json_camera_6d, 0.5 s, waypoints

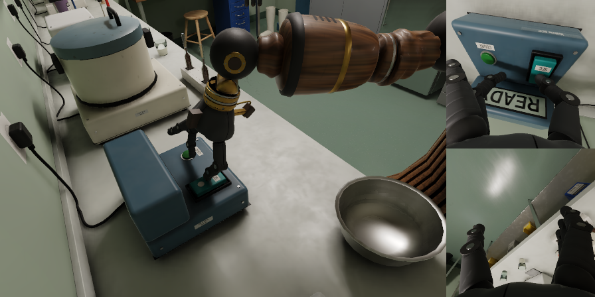R 123 -566 1014, 11 74 66, -24 67 -70, 126, tips 0 -75 145, 23 74 147, 0 74 147, -23 74 147. L -47 28 566, -27 74 61, 52 65 -56, 50, tips 0 34 144, 23 -98 133, 0 -33 146, -23 -98 133. Camera 501, -11 -74 -66
{"right": {"position": [0.123, -0.566, 1.014], "rotation": [0.964, 0.085, -0.251, -0.242, 0.667, -0.705], "gripper": 0.126, "thumb": [0.000, -0.075, 0.145], "index": [0.023, 0.074, 0.147], "middle": [0.000, 0.074, 0.147], "ring": [-0.023, 0.074, 0.147]}, "left": {"position": [-0.047, 0.028, 0.566], "rotation": [0.810, -0.164, 0.564, 0.519, 0.649, -0.557], "gripper": 0.050, "thumb": [0.000, 0.034, 0.144], "index": [0.023, -0.098, 0.133], "middle": [0.000, -0.033, 0.146], "ring": [-0.023, -0.098, 0.133]}}

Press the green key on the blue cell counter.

{"right": {"position": [0.123, -0.566, 1.014], "rotation": [0.964, 0.087, -0.253, -0.245, 0.667, -0.704], "gripper": 0.126, "thumb": [0.000, -0.075, 0.145], "index": [0.023, 0.074, 0.147], "middle": [0.000, 0.074, 0.147], "ring": [-0.023, 0.074, 0.147]}, "left": {"position": [-0.084, -0.022, 0.610], "rotation": [0.810, -0.167, 0.562, 0.518, 0.653, -0.552], "gripper": 0.050, "thumb": [0.000, 0.035, 0.145], "index": [0.023, -0.101, 0.130], "middle": [0.000, -0.034, 0.146], "ring": [-0.023, -0.101, 0.130]}}
